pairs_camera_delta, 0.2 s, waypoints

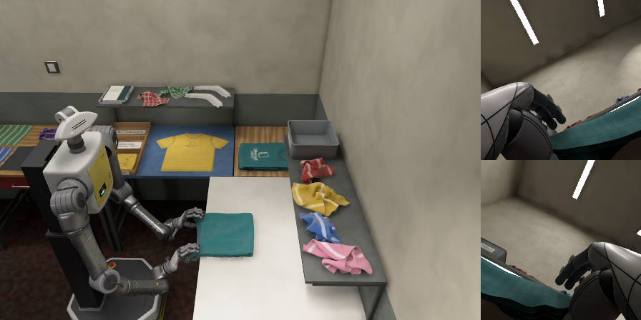R -215 463 1849, 98 -12 16, 0 -79 -61, 63, tips 12 10 134, 25 87 135, 6 90 135, -11 88 131. L -212 336 2016, 98 13 -17, 0 79 61, 63, tips 12 -11 134, 25 -90 135, 6 -91 135, -11 -93 131. Base. Camera 1485, 0 -80 -61

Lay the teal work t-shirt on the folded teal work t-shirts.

R: position x=+0 y=+0 z=+0 grip=-9 thumb thumb_x=+1 thumb_y=+5 thumb_z=+0 index index_x=+0 index_y=-5 index_z=+0 middle middle_x=+0 middle_y=-5 middle_z=+0 ring ring_x=+0 ring_y=-5 ring_z=+0 | L: position x=+0 y=+0 z=+0 grip=-9 thumb thumb_x=+1 thumb_y=-5 thumb_z=+0 index index_x=+0 index_y=+5 index_z=+0 middle middle_x=+0 middle_y=+5 middle_z=+0 ring ring_x=+0 ring_y=+5 ring_z=+0 | base forward=+0 left=+0 turn_left=+0.0
